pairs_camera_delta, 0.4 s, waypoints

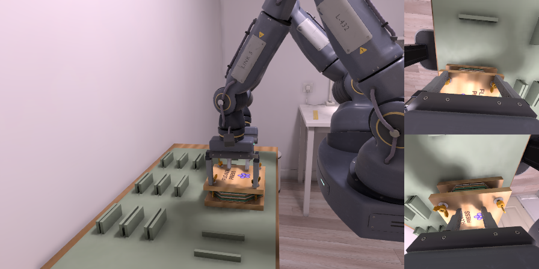R 112 97 882, -7 99 -16, 97 3 -24, 44. L 83 126 769, 6 96 28, -97 -2 25, 110. Base. Camera 1252, -5 -96 -28

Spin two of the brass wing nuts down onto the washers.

R: position x=+1 y=+7 z=+2 rotation rx=+0.3 ry=+0.1 rz=-0.3 | L: position x=+0 y=-11 z=+36 rotation rx=+0.0 ry=-0.3 rz=+0.4 | base forward=+0 left=+0 turn_left=+0.0
